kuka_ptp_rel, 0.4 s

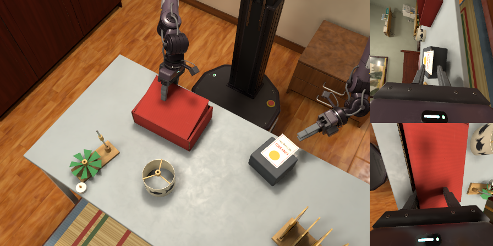R joints 14 12 -37 80 -20 -67 -35, 512 -62 109, 33 2 -95, 94 4 33, 61. L joints -6 54 -49 55 26 50 -26, 404 422 91, 79 -53 -33, -33 9 -94, 30. Torso joints 928. Base. Camera 1103 429 1205, -41 -29 -87, -55 83 -2

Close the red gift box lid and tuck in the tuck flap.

R: PTP_REL {A1 -0.51, A2 -6.52, A3 9.63, A4 -3.17, A5 -8.40, A6 -8.13, A7 -1.89}
R: GRIP(91.8)
L: PTP_REL {A1 -0.16, A2 0.07, A3 0.04, A4 0.18, A5 0.12, A6 -0.07, A7 0.00}
